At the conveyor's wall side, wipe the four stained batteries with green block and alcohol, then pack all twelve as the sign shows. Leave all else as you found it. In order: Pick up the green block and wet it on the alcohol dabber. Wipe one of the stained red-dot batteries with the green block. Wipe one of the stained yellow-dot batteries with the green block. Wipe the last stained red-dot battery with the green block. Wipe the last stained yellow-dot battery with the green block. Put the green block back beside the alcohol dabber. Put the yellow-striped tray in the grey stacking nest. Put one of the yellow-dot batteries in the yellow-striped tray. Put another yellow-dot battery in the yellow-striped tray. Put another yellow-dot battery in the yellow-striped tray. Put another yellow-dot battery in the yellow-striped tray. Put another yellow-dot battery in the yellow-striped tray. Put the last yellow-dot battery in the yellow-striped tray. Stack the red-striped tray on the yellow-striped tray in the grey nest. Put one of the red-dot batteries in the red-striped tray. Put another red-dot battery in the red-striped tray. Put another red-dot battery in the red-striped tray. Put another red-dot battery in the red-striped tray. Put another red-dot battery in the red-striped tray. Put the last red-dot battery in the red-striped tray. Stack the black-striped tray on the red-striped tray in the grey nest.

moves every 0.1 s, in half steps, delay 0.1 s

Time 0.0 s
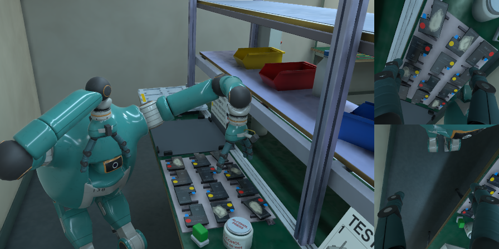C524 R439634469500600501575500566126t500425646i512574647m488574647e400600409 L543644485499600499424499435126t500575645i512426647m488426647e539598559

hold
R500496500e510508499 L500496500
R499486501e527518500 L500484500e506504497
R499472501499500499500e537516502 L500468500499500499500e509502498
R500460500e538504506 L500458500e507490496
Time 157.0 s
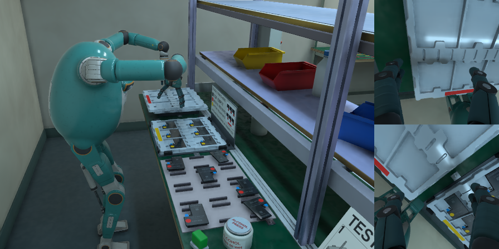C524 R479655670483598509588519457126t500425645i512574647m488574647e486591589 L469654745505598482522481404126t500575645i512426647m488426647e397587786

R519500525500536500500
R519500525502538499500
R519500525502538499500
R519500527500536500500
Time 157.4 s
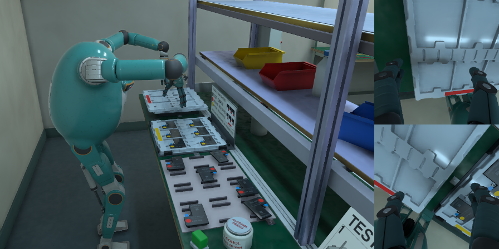C524 R484655675486598513573519435126t500425645i512574647m488574647e486591592 L469654745506598482522481404126t500575645i512426647m488426647e397587786

R519500527499536498500
R519500525499536498500
R517500526502536499500
R517500526502536499500
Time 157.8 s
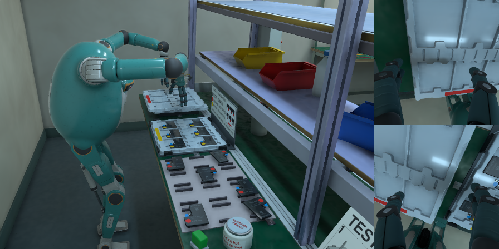C524 R488655681490598516553519417126t500425645i512574647m488574647e486590596 L469654745505598482522481404126t500575645i512426647m488426647e397587786

R518500523500534500500
R515498522500532500500
R513498516500524500500e498490516
R507500512500516500500
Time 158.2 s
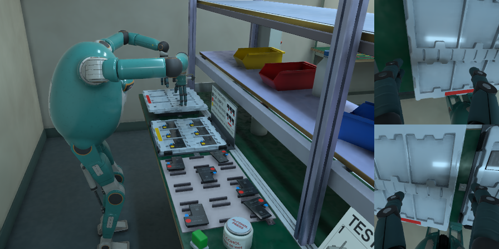C524 R491655686495598518530519406126t500425645i512574647m488574647e486590601 L469654745505598482522481404126t500575645i512426647m488426647e397587786

hold
hold
R502500499
hold
hold
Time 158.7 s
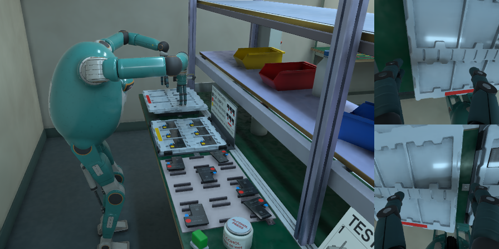C524 R492655688496598518523519404126t500425645i512574647m488574647e485589602 L469654745505598482522481404126t500575645i512426647m488426647e397587786

hold
R491512504 L500512500498500501500
R483524507 L500526500
R483532507501498502500 L500532500
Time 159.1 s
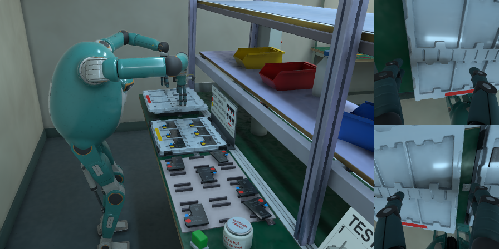C524 R491656688496598518523519405126t500425645i512574647m488574647e485590602 L469656745505598481522481404126t500575645i512426647m488426647e397587786

R490530506 L500530500499498498500
R495530504 L500530500
R498528501 L498530501e502504499
R500526500 L501526502
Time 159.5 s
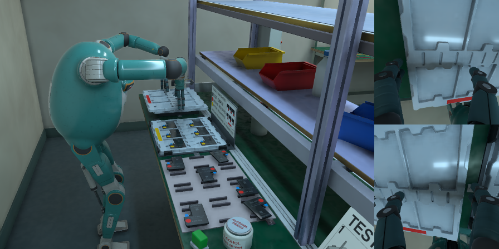C524 R489663689495598519524519405126t500425645i512574647m488574647e485594604 L469662745506598481523480405126t500575645i512426647m488426647e398590786

R500522500 L503520501
L500514500
R500504500
R500500500
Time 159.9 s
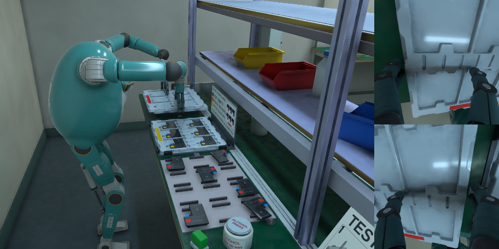C524 R489667689495598519524519405126t500425645i512574647m488574647e485596604 L469666746506598481523480405126t500575645i512426647m488426647e398591786

hold
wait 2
R498500512 L502500488
R495498519 L505500479500502500500
R495498515 L504500483
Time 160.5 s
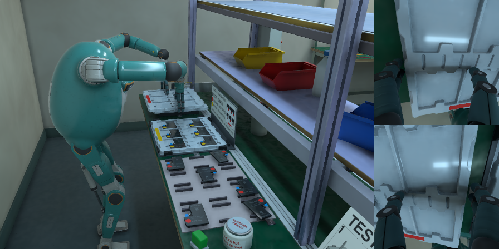C524 R489667690495598519524519405126t500425645i512574647m488574647e485596605 L469666745506598481523480405126t500575645i512426647m488426647e399591786

R497498508
Ri500496501 Li500504502
Ri500495502m500495502 Li500505502m500505502
hold
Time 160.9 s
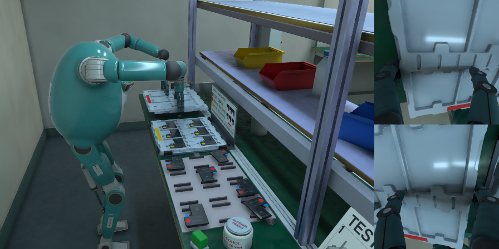C524 R488667692495598518524519405126t500425645i512577645m488577645e485596606 L469666743506598481522480405126t500575645i512422645m488423645e400592786

Ri500494502m500494502 Li500506503m500506503
R498498505i500493503m500493502 L503496497i500507503m500507503
R498490505 L502488495i500508503
R496480506i500493503m500493503 L503480492m500508503
R496470501i500492503 L504474488i500509503m500508503
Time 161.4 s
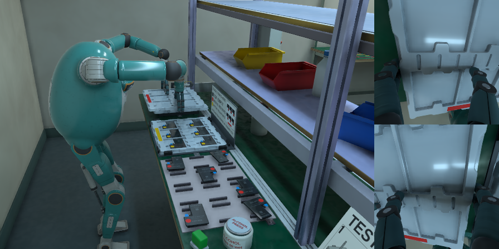C524 R489666692495598518523519405126t500425645i512577645m488577645e485596606 L469665743506598481522481405126t500575645i512423645m488423645e400592786

R500470494m500492503 L505472481m500509503
R504478473i500491504m500491504 L510478460i500509503
R510490449503500501500i500490504m500490504 L515490436i500509504m500509504
R512496428m500490504e507490426 L522498414i500510504m500509504
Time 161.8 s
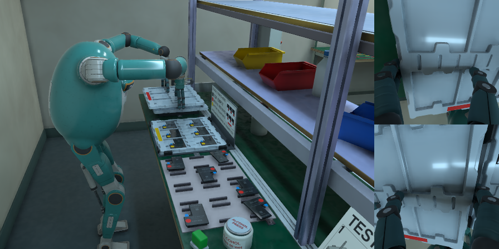C524 R490661687495598518523519405126t500425645i512577645m488577645e485593603 L470660738506598482523481405126t500576645i512424646m488424646e401590785

R516498416i500489504m500489504e503488415 L525500402m500510504
R518498409i500489504 L526498397i500511504m500511504
R516498410i500488504m500489504 L526496397
R516498410m500489504 L525500395i500512504m500512504e575516457
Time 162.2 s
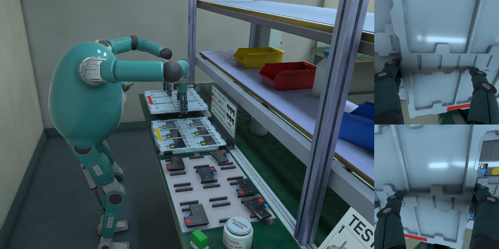C524 R494661667496598519523519405126t500425645i512576646m488576646e486592585 L475660719505598482523481404126t500575645i512424646m488424646e414595780

R516498410501502502500i500488504m500489504 L527500395e575512451
R518498409m500489504 L527498395m500512504
R518498409i500488504m500488504 L526498393
R517498412 L526500393i500511504m500512504
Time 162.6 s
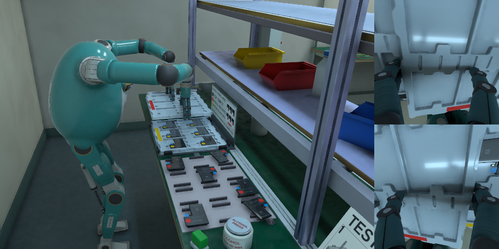C524 R499661647495598518522519404126t500425645i512575646m488575646e482590566 L480660699505598482523481404126t500575645i512425646m488425646e429598771

R517498412 L526498393497502497500
R517498412i500488504m500488504e465486432 L526496393
R517498412e462484438 L526498393i500512504
R517498412503500501500i500487505 L526498393m500513504
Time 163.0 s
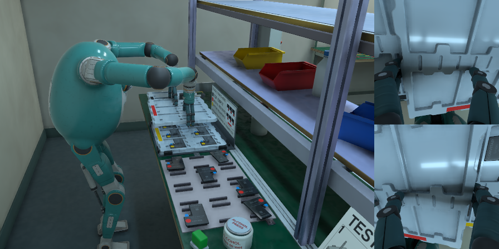C524 R503661626495598518522518404126t500425645i512575646m488575646e475589550 L485660678505598482522481404126t500575645i512425646m488425646e443601756

R517496412 L526496393
R517498414 L524498393
R518498415i500486505m500488504 L524498393i500512504
R516498421m500487504 L524498398m500513504
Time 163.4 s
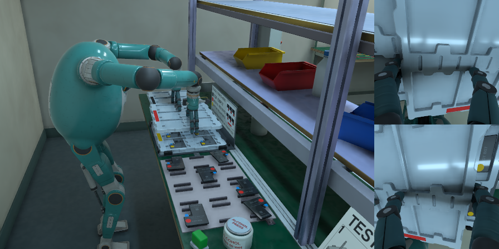C524 R508661605495598518522519404126t500425645i512575646m488575646e466586538 L490660658505598482522481404126t500576645i512425646m488425646e453602739

R513502430 L521500408496502500500
R509514451i500485505 L516512431t500499501m500514505
R506526476 L509526453i500513504
R500536496 L504536473
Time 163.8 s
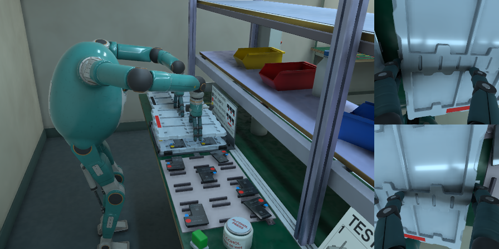C524 R511663590495598518522519404126t500425645i512575646m488574646e459586532 L493662643504598482521481404126t500575645i512425646m488425646e458603723

R498540507i500485504 L502540484m500515505
R498538512e509510507 L502536488
R496530512i500485504 L500528489
R497516514m500488505 L500516489
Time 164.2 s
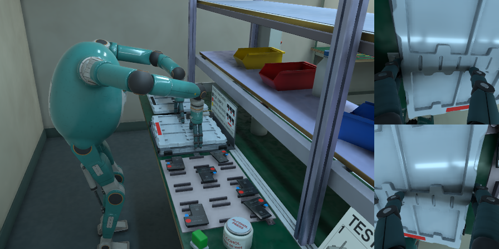C524 R512671589495598518522518404126t500425645i512574646m488574646e460588532 L494670642504598481522481404126t500575646i512426646m488425646e458607720

Ri500485505 Lm500515505
Lt500500499
hold
Lm500515505
R498504516503496503500m500488504 L498500490498498501500i500512504
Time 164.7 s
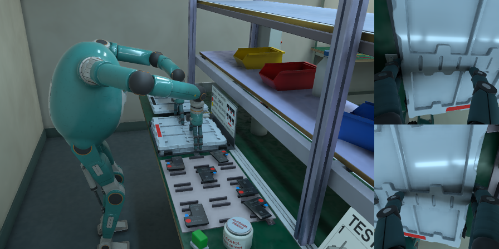C524 R512672589495598518522518404126t500425645i512574646m488574647e460589532 L493672642505598481522481404126t500575645i512426646m488425646e458608720

R499508520503494503500 L494502491498496501500t500500501
R499510520505494502500m500488503 L494504491498496501500
R498508518 L496506491497496499500m500516505
R497510514503496501500 L497508488
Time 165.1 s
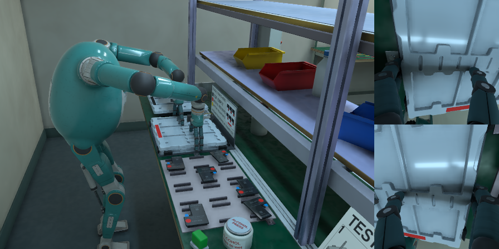C524 R512674590493598518524519405126t500425645i512574646m488574647e461590533 L492673642504598482525482405126t500575646i512426646m488425646e458609720

R497510514 L500508489
hold
hold
Lt500499500
Li500512505
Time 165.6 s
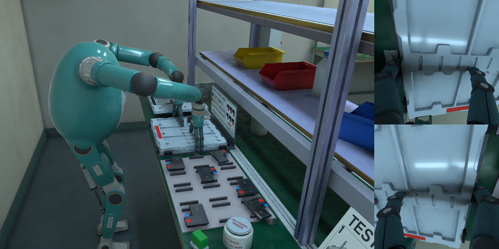C524 R512675590493598517525518405126t500425645i512574646m488574647e462591534 L492674642504598483525482405126t500575646i512426646m488425646e457609720

R496502512
R498502505507500502500 L500500496496502500500t500499500
R499500496510500503500 L499500503493502498500m500517505
R501500491 L497500508491500499500
R502500488507500502500i500488504m500492503 L496500510t500501500i500510503m500513504
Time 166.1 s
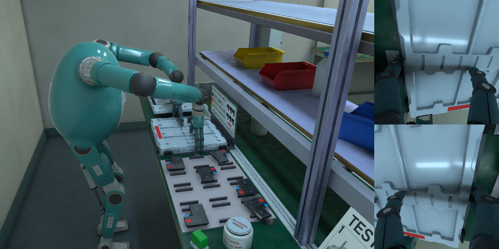C524 R513675589493598520525521406126t500425645i512570648m488570648e461591533 L492674643505598481525480405126t500574646i512430649m488430648e457609722

R502502488i500491503m500495502 L498502512496500500500i500506501m500510503
R500504489i500494502m500498501 L497500510i500502500m500506502
R500500494i500498501m500502500 L498496505i500499499m500502500
R500494496i500501500m500508498 L501492502i500495498m500499499
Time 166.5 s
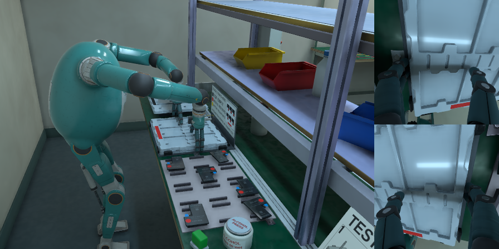C524 R513674586493597521525523406121t500425645i512563650m488565650e460591532 L491673646505598479525478405121t500576645i512436650m488438651e456610726

R499480496i500504499m500508497 L501478502i500492497m500496498
R499466498i500508497m500506497 L501464502i500492497m500492498
R500460500i500509497 L500458500i500494498m500490497
R500460500i500507497m500502499 L500462500i500496499
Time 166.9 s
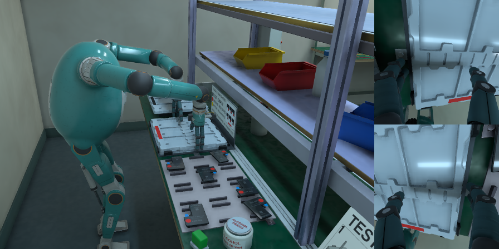C524 R513669586493597522525523406126t500425645i512568649m488572647e459589531 L491668646505597478525478406126t500576646i512429647m488432649e457608727

R500468500i500504498 L500468500
R498478501 L500478500
L500490500
R500496500 Lm500499500
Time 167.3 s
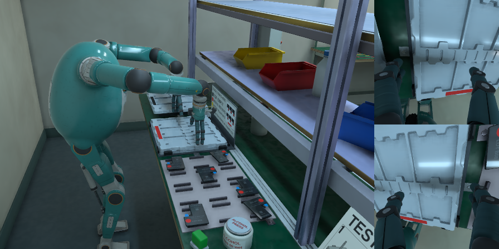C524 R513663586492597522525524406126t500425645i512573647m488574646e458586530 L491662646505598478525478406126t500576646i512426647m488427647e457604727

hold
hold
B500499500
B500496500
B500491500
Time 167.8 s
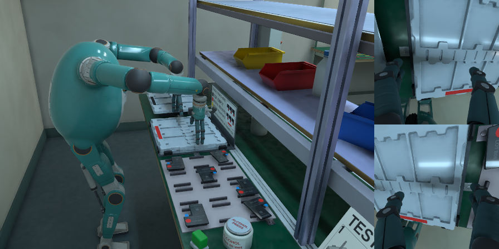C524 R513663586492597522525524406126t500425645i512574647m488574646e458586530 L491662646505598478525478406126t500576646i512426647m488426647e457604727

B501487500
B501482501
B501478501
B502475501
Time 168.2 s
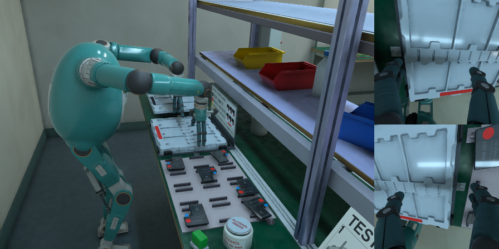C524 R515663580492597522525523406126t500425645i512574647m488574646e459586525 L493662640505597478525478406126t500576646i512426647m488426647e458604722

B502472500
B502469500
B502466501
B502464501
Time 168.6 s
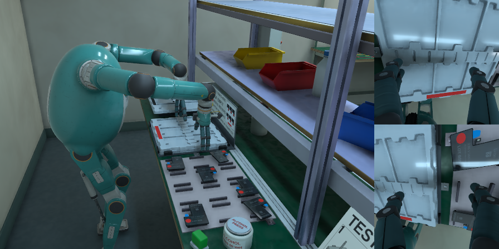C524 R519663568492597522525524406126t500425645i512574647m488574646e463586514 L496662628505598478525478406126t500576646i512426647m488426647e462604711

L500500500 B502463501
B502463501
B502462501
B502462501
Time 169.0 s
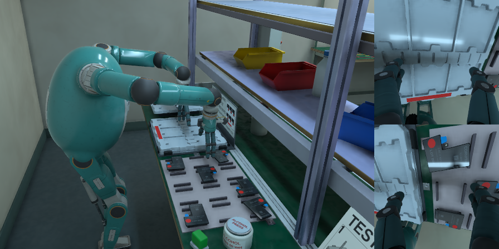C524 R523663553492597522525524406126t500425645i512574647m488574646e468586499 L501662613505598478525478406126t500576646i512426647m488426647e466604696

B502463501
B502465501
B502466501
B502469501
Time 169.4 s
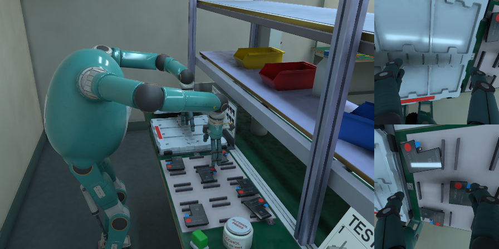C524 R528663538492597522526524406126t500425645i512574647m488574646e472586484 L505662598505598479526478406126t500576646i512426647m488426647e470604681

B501472500
B501475500
B501478501
B501483501
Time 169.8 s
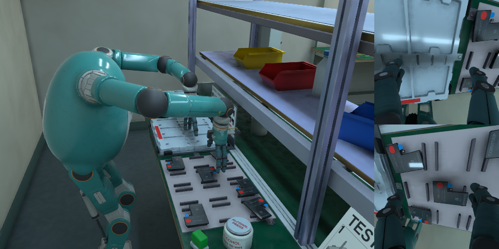C524 R531663527492597522526524406126t500425645i512574647m488574646e476586472 L508662587505598479526478406126t500576646i512426647m488426647e473604669

B501487500
B501491500
hold
hold
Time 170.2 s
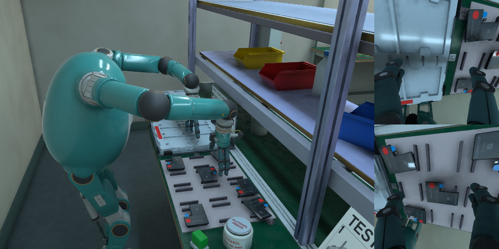C524 R533663522492597522526524406126t500425645i512574647m488574646e478586466 L510662582505598479526478406126t500576646i512426647m488426647e475604663

hold
hold
hold
R498500501495500498500t500502500i500498500m500498500 L498484505
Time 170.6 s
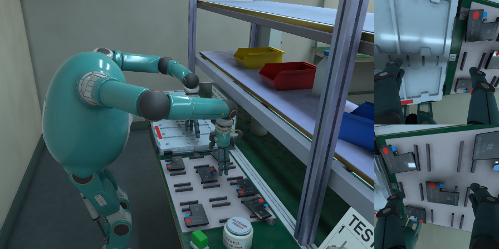C524 R533663523492597522526524406126t500425645i512574647m488574646e478586466 L510662582505598478526478406126t500576646i512426647m488426647e475604663

R495500504488500496500t500511500i500490500m500490500 L496464517
R492500507480500493500t500512500i500488500m500488500 L491438533
R488502509475498490500t500511500i500489500m500489500 L484424549
R488502509475480490500t500508500i500489500m500489500 L470428572503500501500
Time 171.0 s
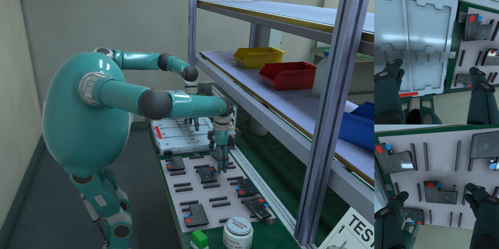C524 R532663523496599512527512405110t500436646i512563647m488563647e479585467 L509652587505597478526478406126t500576646i512426647m488426647e474600667

R490502508480458493500t500506500i500489500m500489500 L456442592507500502500
R494502507490432495500t500505500i500496500m500496500 L447460606508502503500
R495502504497412499500t500506500i500496500m500496500 L441474615508502503500
R493504503500402500500t500498500i500499500m500499500e500498500 L438480618510502503500
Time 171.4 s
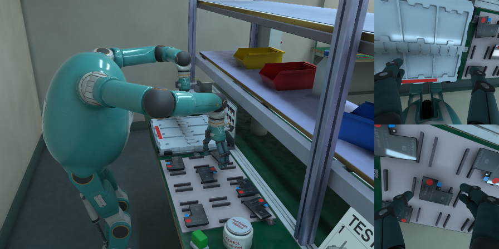C524 R530663524500600500561500421093t500443646i512554647m488554647e481585469 L499641607504598482525482405126t500576646i512426647m488426647e467592683

R494504502500400500500t500500501i500495500m500495500e500496500 L437480616510502503500
R494504502498400501500t500502500i500498500m500498500 L437480616510502505500
R494504502498402501500t500502500i500499500m500499500 L438480618510502505500
R494504502500402500500t500506500i500497500m500497500 L438480618510502505500
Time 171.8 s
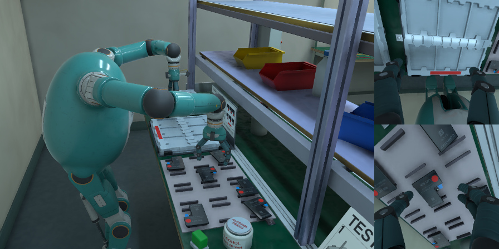C524 R529664525500600500598500482089t500445646i512551647m488551647e481585469 L486636633503599489524488404126t500576646i512426647m488426647e451588703

R494504502500400500500t500500499i500499500m500499500 L437480616508500503500
R495504504500400500500t500504500i500497500m500497500 L439480615508500503500
R495504504498400501500t500500499i500502500m500502500e501496502 L439482615510502503500e374460540
R494504502498400501500 L444482605510502503500e381456524
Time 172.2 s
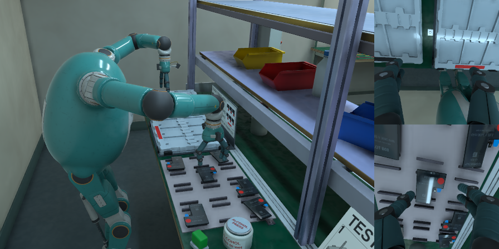C524 R528665525500600500585500553084t500448646i512549647m488549647e481587469 L473632658502600495524495403126t500576646i512426647m488426647e426582717

R494502502500402500500m500502500 L451484590508500503500
R494506502501402502500 L466488567506500504500
R497504503498400501500 L479492545
R497504503498400501500 L491496521
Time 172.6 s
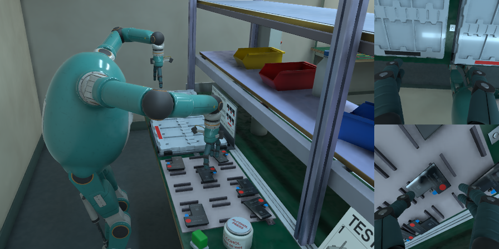C524 R526666526500600500528500596086t500447645i512551647m488551647e481586469 L464629676500600500523499403126t500576646i512426647m488426647e404574720

R495504504500400500500
R494504502500400500500e500496500 L500500500
R496504501500400500500
R497504503498402501500
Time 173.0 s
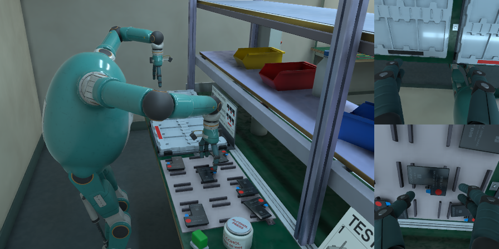C524 R525667527500600500455500589086t500447645i512551647m488551647e481587469 L463629677500600500523500403126t500576646i512426647m488426647e401573720

R495504504498402501500
R494504502500400500500
R494504502500400500500
R494504502500406500500e501496502
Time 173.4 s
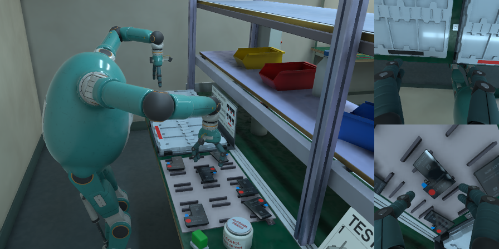C524 R524668527500600500407500536086t500447645i512551647m488551647e481587469 L463629677500600500523500403126t500576646i512426647m488426647e401573720

R495504504500416500500
R499502503500436500500
R498502501498458501500
R500500500500478500500
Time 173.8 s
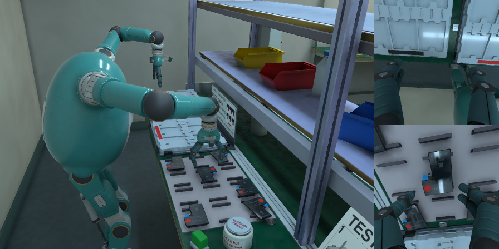C524 R524668528500600500402500482086t500447645i512551647m488551647e481587469 L463629677500600500523500403126t500576646i512426647m488426647e401573720

R500500500500492500500
hold
hold
hold
R496512500499500503500t500498501i500503500m500503500
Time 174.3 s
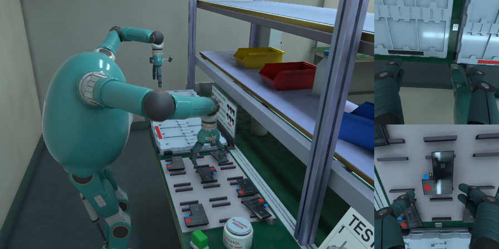C524 R524668528500600500403500476086t500447645i512551647m488551647e481587469 L463629677500600500523500403126t500576646i512426647m488426647e401573720

R492526497
R494532496499498503500t500498500
R497530497
R500526500
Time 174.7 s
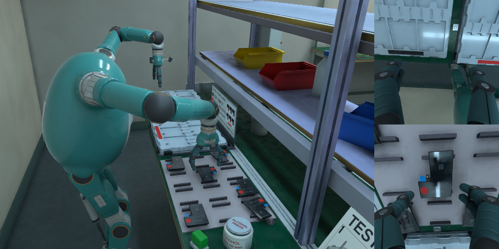C524 R522673527498600499403498475091t500445646i512553647m488553647e482589469 L463629677500600500523500403126t500576646i512426647m488426647e401573720

R500524500
hold
hold
R500500500
